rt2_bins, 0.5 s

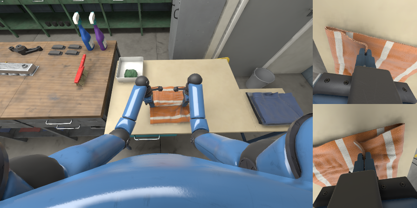R 498 -225 859, -13 9 -99, -99 3 13, 6. L 504 -2 859, -13 -22 -97, 99 -3 -13, 4. Base. Camera 96 -4 1616, 48 -3 -88, -6 -100 0

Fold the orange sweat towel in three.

0 134 128 108 127 143 128 242 134 128 108 132 142 128 248 128 128 128
